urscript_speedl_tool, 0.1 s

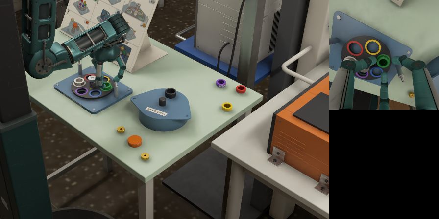R -181 1047 1514, 0 100 0, 67 0 -74, 43, tips 0 -30 152, 26 15 152, -26 15 152. Base. Camera 1979, 1 61 79, 100 -1 0

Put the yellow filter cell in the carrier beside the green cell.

speedl(in_tool([0.120, 0.068, -0.139, -0.01, 0.37, 0.39]), a=5)
rq_move(175)
set_thumb([0.000, 0.000, 0.000])
set_index([0.000, 0.000, 0.000])
set_middle([0.000, 0.000, 0.000])
set_base([0.000, 0.000, 0.00])
